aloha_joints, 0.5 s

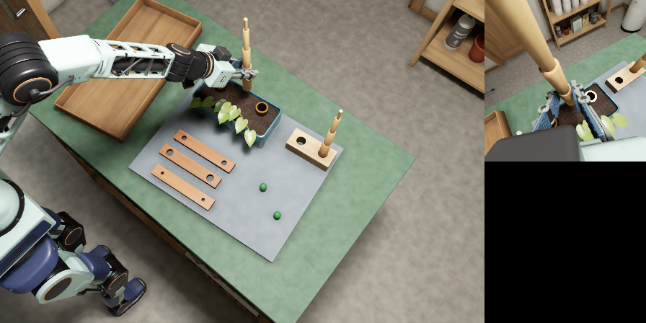R joints 24 40 10 96 71 -4 -78, 725 -202 242, 69 -18 -70, -25 -97 1, 24. Torso joints 451. Base. Camera 181 -638 1276, 29 24 -93, 64 -76 0
[0.421, 0.692, 0.177, 1.680, 1.244, -0.066, -1.355, 0.18, 0.451, 0.000, 0.000, 0.000]

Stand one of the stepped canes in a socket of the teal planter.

[0.498, 0.666, 0.406, 1.817, 1.100, -0.188, -1.275, 0.01, 0.452, 0.000, 0.000, 0.000]
